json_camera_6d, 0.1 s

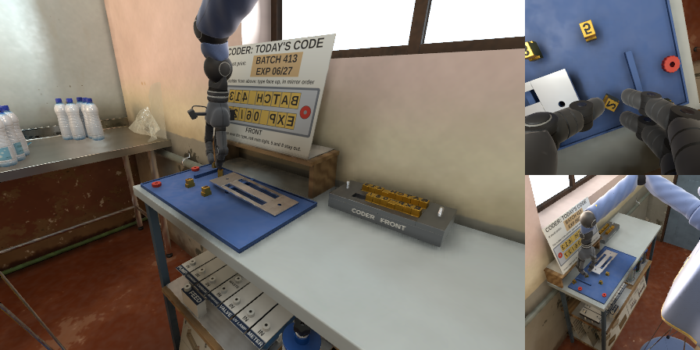R -141 -50 818, -8 91 41, -39 -41 83, 19, tips 0 -21 177, 15 20 178, -15 20 178. Base. Camera 320, -2 -93 -36
{"arm": {"position": [-0.141, -0.050, 0.818], "rotation": [-0.918, 0.094, -0.386, -0.389, -0.409, 0.825], "gripper": 0.019, "thumb": [0.000, -0.021, 0.177], "index": [0.015, 0.020, 0.178], "middle": [-0.015, 0.020, 0.178]}, "base": [0.000, 0.000, 0.000]}

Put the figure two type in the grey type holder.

{"arm": {"position": [-0.140, -0.044, 0.820], "rotation": [-0.910, 0.101, -0.401, -0.405, -0.416, 0.814], "gripper": 0.019, "thumb": [0.000, -0.021, 0.177], "index": [0.015, 0.020, 0.178], "middle": [-0.015, 0.020, 0.178]}, "base": [0.000, 0.000, 0.000]}
